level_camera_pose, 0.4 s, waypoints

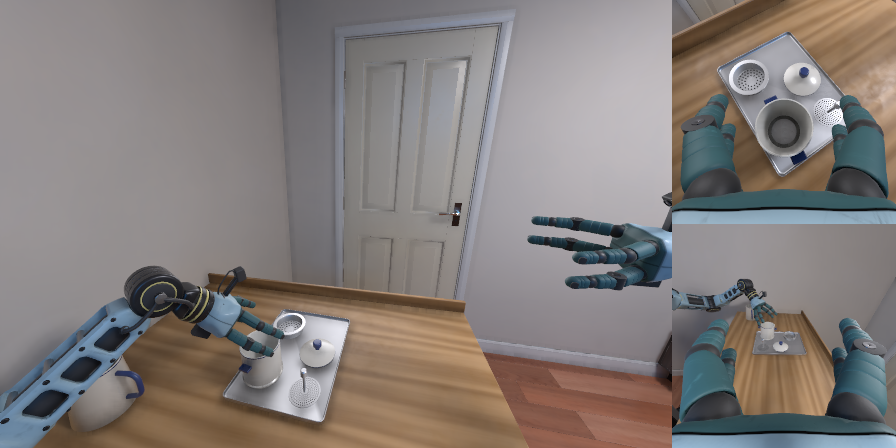R 340 140 338, -94 7 32, 32 -11 94, 112, tips 19 -66 131, 19 66 131, -19 66 131, -19 -66 131. L -170 363 431, 52 71 48, 68 0 -74, 112, tips 19 66 131, 19 -66 131, -19 -66 131, -19 66 131. Base. Head 2 17. Camera 502, 0 29 96, 100 0 0
R585535334406507532532489594112t500500500i500500500m500500500r500500500 L457591358552571548568500426112t500500500i500500500m500500500r500500500 B500500500 E500500

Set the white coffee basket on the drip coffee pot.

R585535334406507533532489594112 L459599359552571548568500427112
